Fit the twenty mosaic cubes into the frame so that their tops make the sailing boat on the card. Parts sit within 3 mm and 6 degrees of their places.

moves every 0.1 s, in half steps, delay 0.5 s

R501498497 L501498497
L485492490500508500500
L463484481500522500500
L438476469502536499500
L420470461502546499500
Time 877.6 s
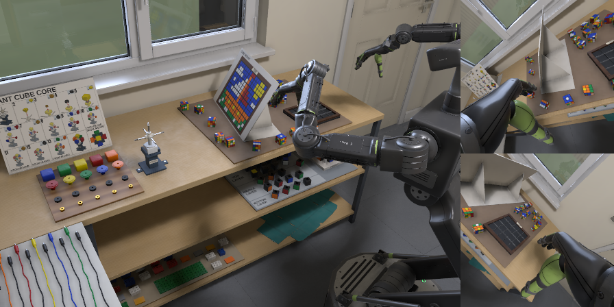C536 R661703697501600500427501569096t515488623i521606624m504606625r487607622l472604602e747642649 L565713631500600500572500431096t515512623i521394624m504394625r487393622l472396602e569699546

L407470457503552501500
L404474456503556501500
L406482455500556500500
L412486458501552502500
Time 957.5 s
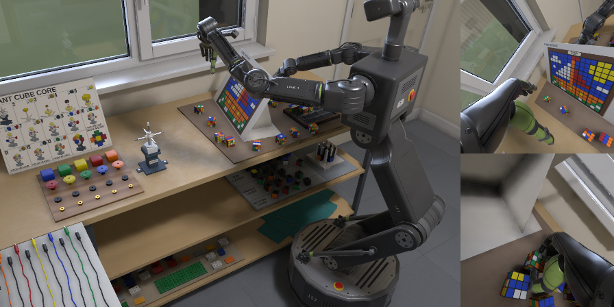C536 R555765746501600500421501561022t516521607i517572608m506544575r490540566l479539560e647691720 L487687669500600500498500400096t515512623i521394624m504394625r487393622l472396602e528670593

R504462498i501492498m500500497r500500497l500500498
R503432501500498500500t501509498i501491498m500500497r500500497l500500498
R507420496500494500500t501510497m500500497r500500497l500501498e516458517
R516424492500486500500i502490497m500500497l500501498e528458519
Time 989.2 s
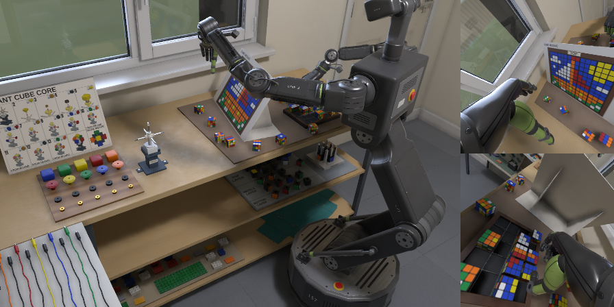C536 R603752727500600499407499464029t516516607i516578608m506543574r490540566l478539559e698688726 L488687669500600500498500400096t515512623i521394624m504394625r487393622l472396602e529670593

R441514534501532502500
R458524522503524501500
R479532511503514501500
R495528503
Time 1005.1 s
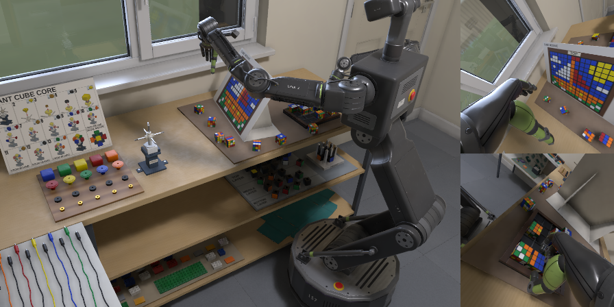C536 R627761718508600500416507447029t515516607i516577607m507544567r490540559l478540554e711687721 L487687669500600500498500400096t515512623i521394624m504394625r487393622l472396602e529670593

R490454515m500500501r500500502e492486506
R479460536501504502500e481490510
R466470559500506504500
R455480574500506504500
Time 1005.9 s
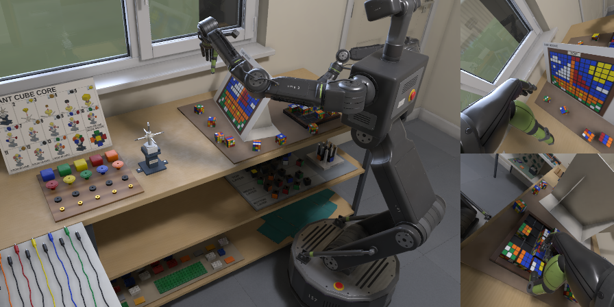C536 R623753724507600500415506448030t516516607i516577607m507544574r490540566l478539559e710685722 L488687669500600500498500400096t515512623i521394624m504394625r487393622l472396602e529670593

R454510576502508504500e421512508
R461518564501508502500e424510502
R473524544e436512498
R486528521503502501500
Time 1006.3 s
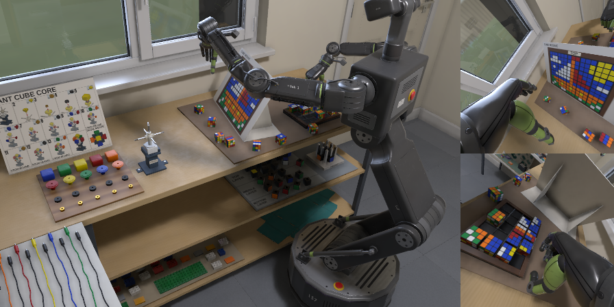C536 R612751743503600499412502453030t516516607i516577607m507544574r490540566l478539559e699688725 L487687669500600500498500400096t515512623i521394624m504394625r487393622l472396602e529670593

R497524506
hold
R502500499
hold
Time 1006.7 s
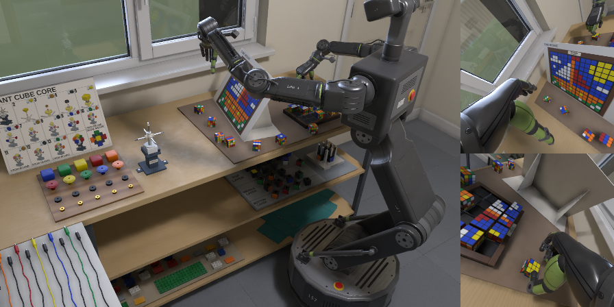C536 R602755759500600499409500458030t516516607i516577607m507544574r490540566l478539559e682692727 L487687669500600500498500400096t515512623i521394624m504394625r487393622l472396602e529670593

hold
R505508497502502499500
R508516498501504497500
R506520499
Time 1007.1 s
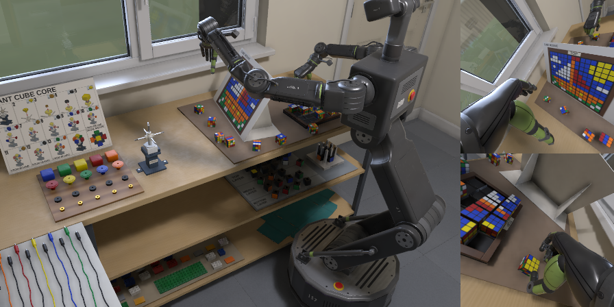C536 R601759761500600500409500459030t516516607i516577607m507544574r490540566l478539559e677694726 L488687669500600500498500400096t515512623i521394624m504394625r487393622l472396602e528670593

R504520498
R501512497
hold
hold
hold
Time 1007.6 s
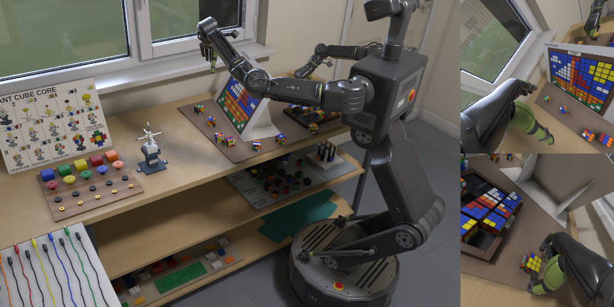C536 R602761761501600500408501460030t516516607i516577607m507544574r490540566l478539559e677695726 L487687669500600500498500400096t515512623i521394624m504394625r487393622l472396602e529670593

Rt502512499i502488500
R502496499
Ri501493500
R501496497t500499500i500499499
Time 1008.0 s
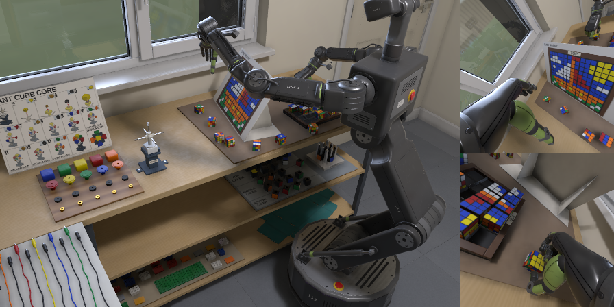C536 R602764761501600500408501460030t516516607i516577607m507544574r490540566l478539559e676696725 L487687669500600500498500400096t515512623i521394624m504394625r487393622l472396602e529670593

Rt499500499i500495498m500500498r500500498l501500499
Rt499504498i501491496m500500497r500500497l501500497
Rt500507497i501491496m500500497r500500497
Rt501510497i502489496m500500497r500500497l501500497
Rm500500497r500500497
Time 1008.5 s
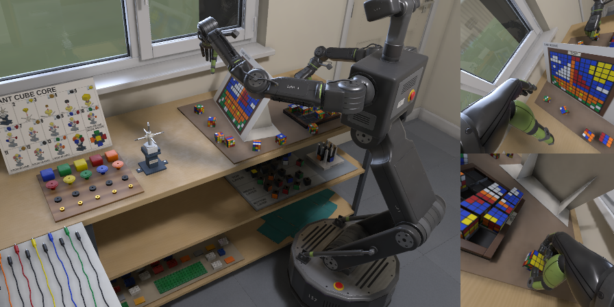C536 R602764761501600500408501460018t517524607i517570608m507544574r490540566l478539559e676696725 L487687669500600500498500400096t515512623i521394624m504394625r487393622l472396602e529670593

Rm500500497r500500497l500500498
Rm500500497r500500497l500500498
hold
R501478497m500500497r500501498l500501498
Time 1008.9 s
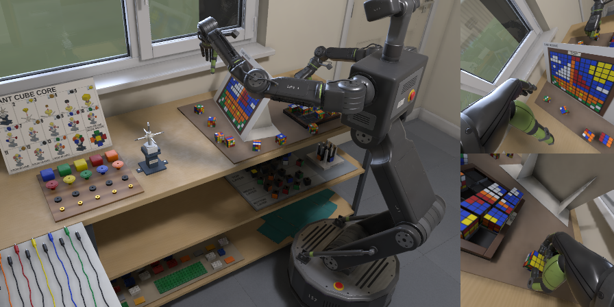C536 R602764761501600500408501460019t516523607i517568607m507544572r490540563l479539557e676696725 L487687669500600500498500400096t515512623i521394624m504394625r487393622l472396602e529670593

R501448497
R503426496500504500500m500500497r500501498
R504424495500510500500
R506440490500524500500t500510496m500501498r499501499l500501499
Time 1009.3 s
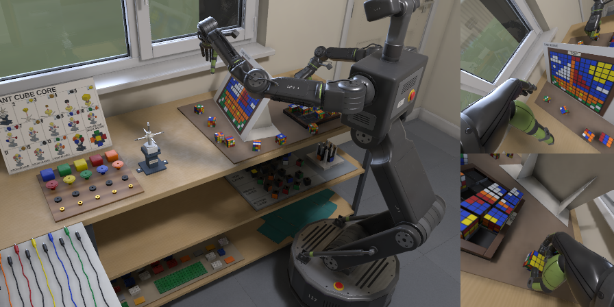C536 R602764761501600500408501460018t517523607i517568608m507544568r490540559l479539554e676696725 L487687669500600500498500400096t515512623i521394624m504394625r487393622l472396602e529670593

R509468484500548500500e560474502
R512488480500564500500
R513494477501566502500r500502499l500501499
R512494476501566502500
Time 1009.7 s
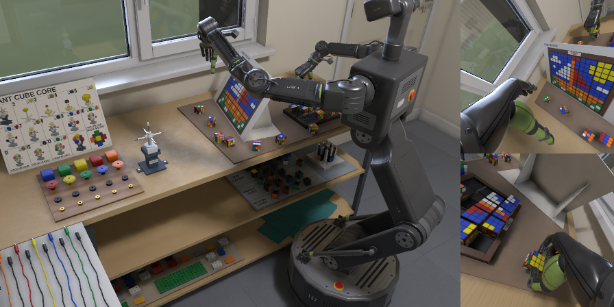C536 R602755761501600500408501461018t517523607i517568608m507544564r490541557l479540552e680692727 L487687669500600500498500400096t515512623i521394624m504394625r487393622l472396602e528670593

R512494476498564501500
R510496476498564501500e523504492
R511496478501568502500e512514493
R511496478501570502500
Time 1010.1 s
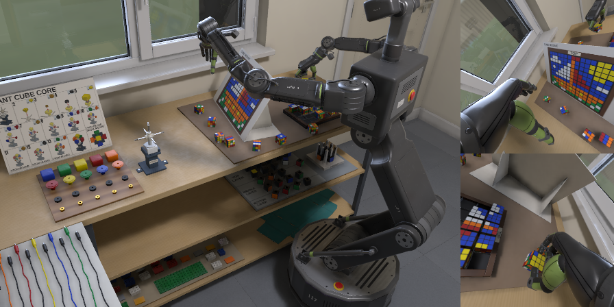C536 R604747758502600500400502493019t517523607i517568608m507545563r490541556l478541551e692686727 L487687669500600500498500400096t515512623i521394624m504394625r487393622l472396602e528670593

R511494478501570502500
R513494477500572500500
R513496477500572500500
R513500477500570500500
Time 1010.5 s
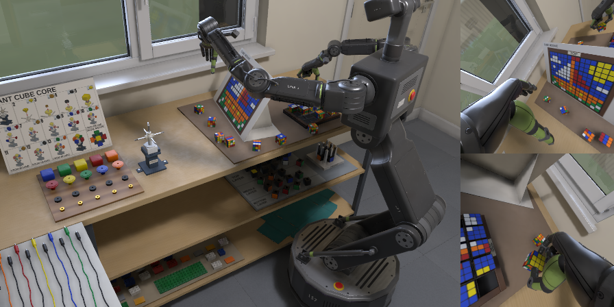C536 R606746753501600499409501540019t517523607i517568608m507545563r490543556l478542551e701684726 L488687669500600500498500400096t515512623i521394624m504394625r487393622l472396602e529670593

R510500476500570500500
R512500476500570500500e442516506
R514500475499570498500e439510505
R513500477499572498500e437518502
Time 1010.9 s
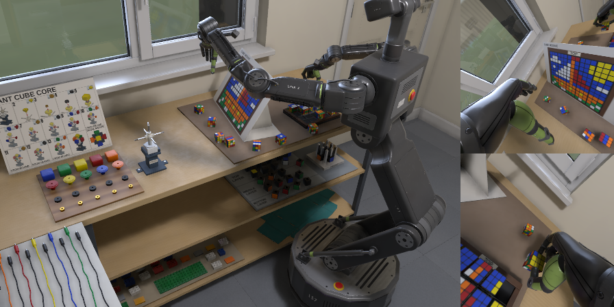C536 R609746748500600500442500581019t517523607i517568608m507545563r490543556l478542551e700688725 L488687669500600500498500400096t515512623i521394624m504394625r487393622l472396602e529670593

R513502477499570498500e439524496
R514504475496570497500e442514497
R514504475497570499500e442480506
R512502476499568498500e443454512
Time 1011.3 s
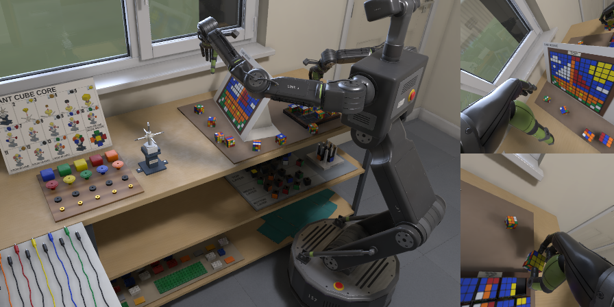C536 R611746744499600500491500600019t517523607i517568608m507545563r490543556l478542551e691692726 L487687669500600500498500400096t515512623i521394624m504394625r487393622l472396602e529670593

R511502478499566498500e451452510
R511504483497556499500e460462505
R508512489497536499500e476480501
R505516493499518498500e486498499
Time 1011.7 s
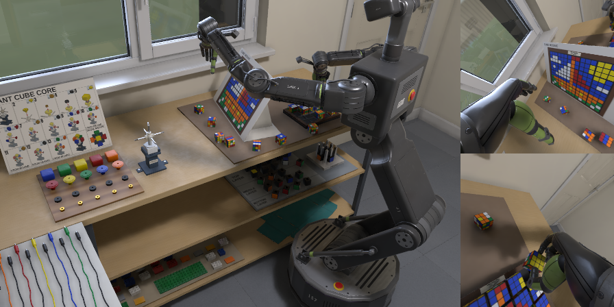C536 R614747739499600500543500590019t517523607i517568608m507545563r490543556l478542551e679696726 L487687669500600500498500400096t515512623i521394624m504394625r487393622l472396602e529670593

Re490502498
hold
R500498500498500501500
R501498497
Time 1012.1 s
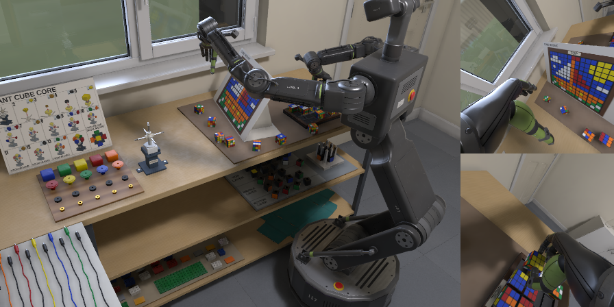C536 R617748734500600501580500560019t517523607i517568608m507545563r490543556l478542551e670687728 L487687669500600500498500400096t515512623i521394624m504394625r487393622l472396602e529670593

R502500499501500502500
R500506500502500504500
R500514500502500504500
R500522500
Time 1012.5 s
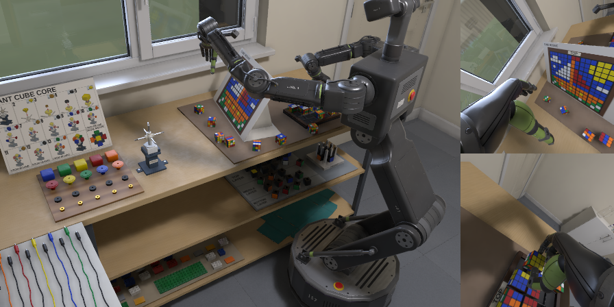C536 R617750734500600501585499553019t517523607i517568608m507545563r490543556l478542551e668686728 L487687669500600500498500400096t515512623i521394624m504394625r487393622l472396602e529670593

R502526499
R502526499
R502522499
R502516499
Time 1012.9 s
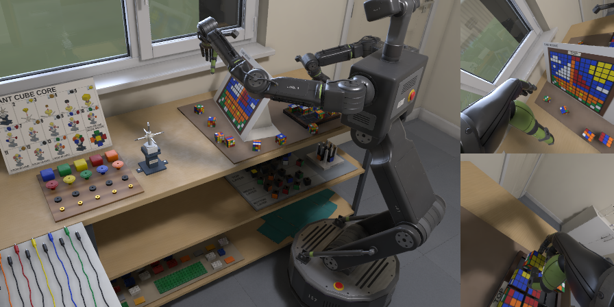C536 R617751734499600501585501553019t517523607i517568608m507545563r490543556l478542551e669687728 L487687669500600500498500400096t515512623i521394624m504394625r487393622l472396602e529670593

R502508499
R502502499501500502500
hold
R502498499
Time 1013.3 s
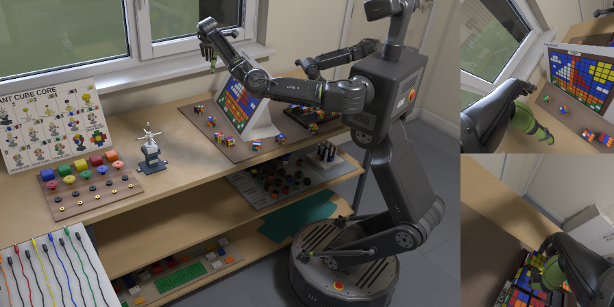C536 R617757734498600501585501553019t517523607i517568608m507545563r490543556l478542551e668689727 L487687669500600500498500400096t515512623i521394624m504394625r487393622l472396602e529670593

hold
Rt500507498i501492498
Rt500502500i500498500
Rt500498500i500501500
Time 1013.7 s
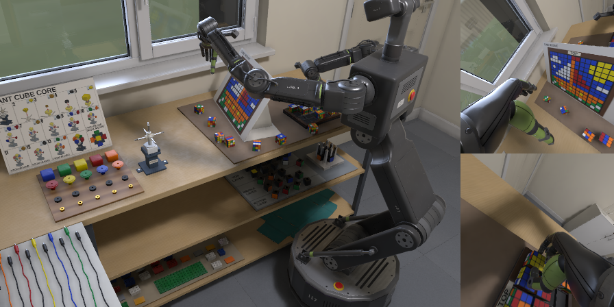C536 R617760734498600501585501553019t517523607i517568608m507545563r490543556l478542551e668691726 L487687669500600500498500400096t515512623i521394624m504394625r487393622l472396602e529670593

Rt500496500i500504500
Rt498494500i499508499m500500501r500499501l500500501
Rt499495500i499508499m500499505r500498504l500498504
Ri499505499m500499506l501497504
Rm500500506r500499506l501499503
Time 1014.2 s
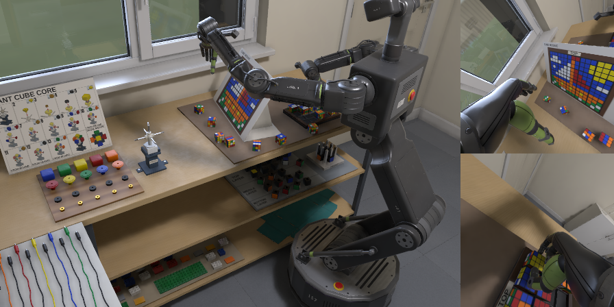C536 R617760734498600501585501553019t517523607i517569609m507545563r490543556l478542551e668691726 L487687669500600500498500400096t515512623i521394624m504394625r487393622l472396602e529670593

Rm500500506r500499505
Rm500500505r500500504l500500502
R500492500r500500502
R496476502500498500500r500500502l500500502
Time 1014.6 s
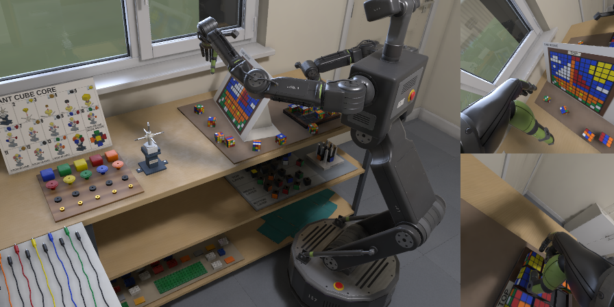C536 R617760734498600501585501553029t516517607i516577608m507544566r490541558l478540553e668691726 L487687669500600500498500400096t515512623i521394624m504394625r487393622l472396602e529670593

R490462510500496500500
R470464529503492501500l500500502
R450474547505486504500m500500501r500500501e463478499
R436482559508482507500e457480496
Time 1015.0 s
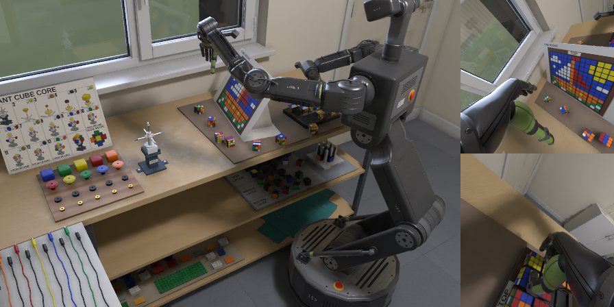C536 R617760734498600501585501553030t516516607i516578607m507544573r490541564l478540556e668691726 L487687669500600500498500400096t515512623i521394624m504394625r487393622l472396602e529670593

R432488563510480506500l501500501e452488491
R430494564511480508500e450494488
R429498567511480508500e449498484
R429504567511480508500e446504479
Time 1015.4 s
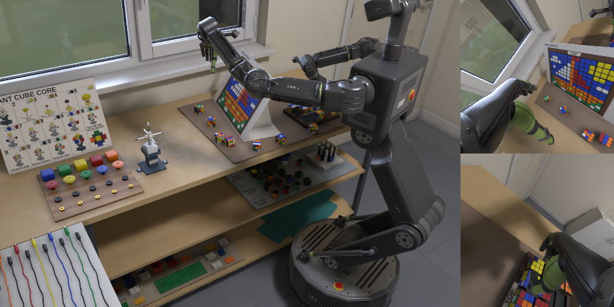C536 R612753739497600502582501557030t516516607i516578607m507544574r490540566l478540558e666688727 L487687669500600500498500400096t515512623i521394624m504394625r487393622l472396602e529670593

R434510562508480507500e439508476
R443516555505482504500
R459522542502486504500
R477530521
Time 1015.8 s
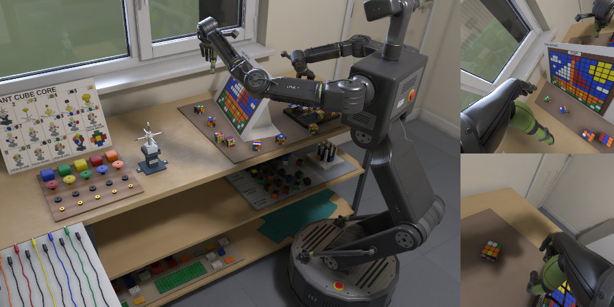C536 R596751754491599508573501569030t516516607i516578607m507544574r490540566l479539559e657685725 L487687669500600500498500400096t515512623i521394624m504394625r487393622l472396602e529670593

R492530506
R500516500
hold
hold
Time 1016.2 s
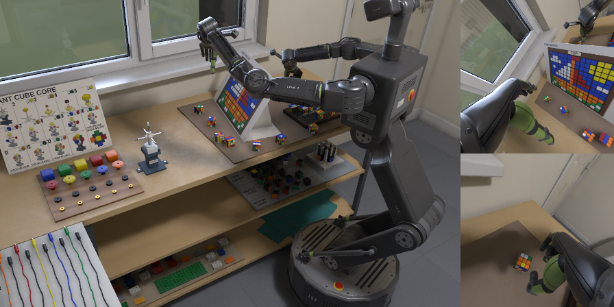C536 R581754767487599510562500578030t516516607i516578607m507544574r490540566l479540559e644686720 L487687669500600500498500400096t515512623i521394624m504394625r487393622l472396602e528670593

hold
hold
R504498500
hold
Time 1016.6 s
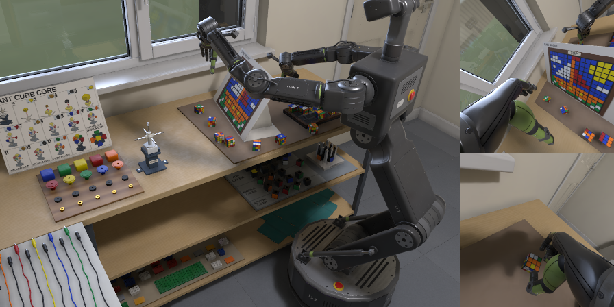C536 R579759769486598510561501579030t516516607i516578607m507544574r490540566l479540559e639689716 L487687669500600500498500400096t515512623i521394624m504394625r487393622l472396602e528670593

hold
R500512500499498498500
R499526503
R500524500
R502514499
R504506498
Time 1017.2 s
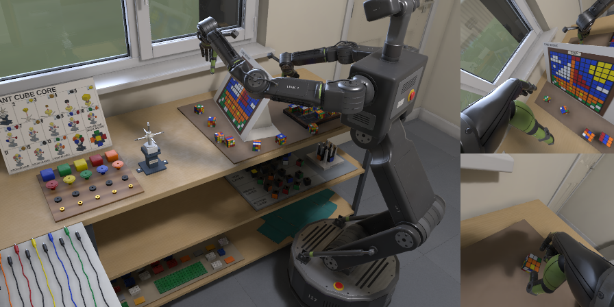C536 R579759769486598510561501579030t516516607i516578607m507544574r490540566l479540559e640689717 L487687669500600500498500400096t515512623i521394624m504394625r487393622l472396602e528670593

hold
hold
hold
hold
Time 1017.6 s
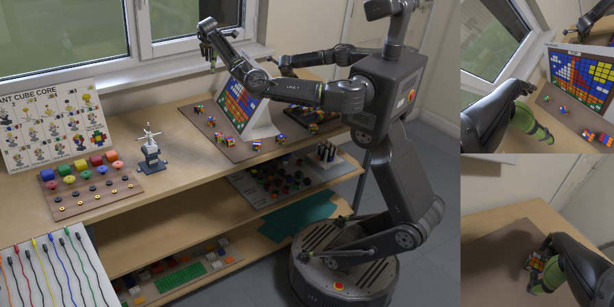C536 R579764770487599509560501580030t516516607i516578607m507544574r490540566l479540559e637692714 L487687669500600500498500400096t515512623i521394624m504394625r487393622l472396602e528670593

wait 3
Rt501510499i501488500
Rt501511499
R504496498t501510499i501492500
Rt500500499i500501499m500500499r500500499
Rt500504498i501497497m500500497r500500497l500500498
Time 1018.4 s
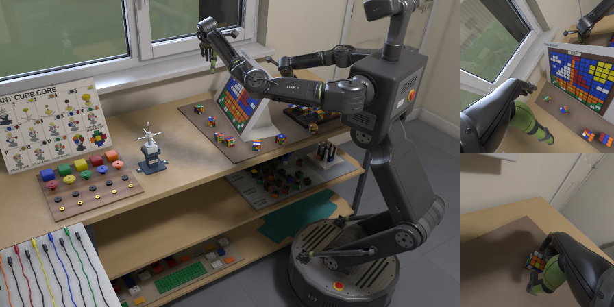C536 R579765770486599510560500580030t516516607i516578607m507544574r490540566l479540559e637692714 L487687669500600500498500400096t515512623i521394624m504394625r487393622l472396602e528670593

Rt500507497i501492496
R502478499m500500497r500500497l501500497
R502446499t501510497i501490497m500500497r500500497
R504426495500496500500m500500497r500500497l501501498
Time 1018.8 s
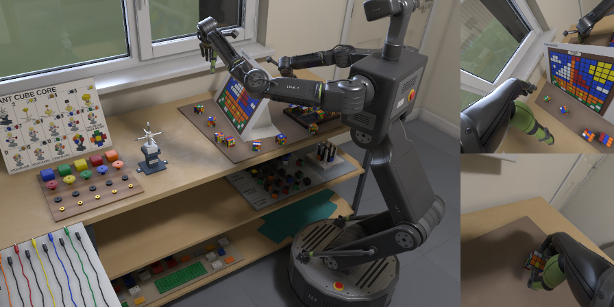C536 R579765770486599510560500580018t517524607i517570608m507544574r490540566l479540559e637692714 L487687669500600500498500400096t515512623i521394624m504394625r487393622l472396602e528670593

R505422493500492500500m500500497r500500497l500500498e527456526
R509436486500476500500m500500497r500500497l500500498e542460532
R513462473500452500500e570472538
R519486463500436500500i502490497m500500497r500501497l500501498e585484536
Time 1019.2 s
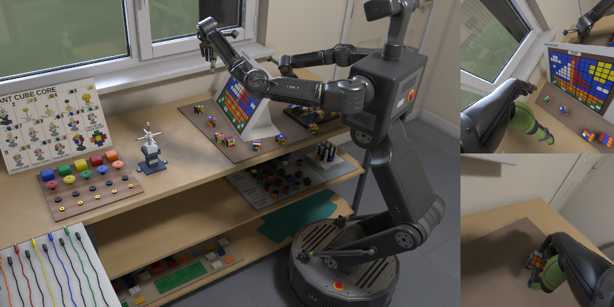C536 R579761770486599510560500580018t516524606i517570607m507544571r490540563l479540556e637692714 L487687669500600500498500400096t515512623i521394624m504394625r487393622l472396602e528670593

R520490460500432500500e586486529
R519492458500430500500m500500497l500501498e579488521
R516490458500430500500i501490496m500501498r499501499e578486515
R516490458498430501500
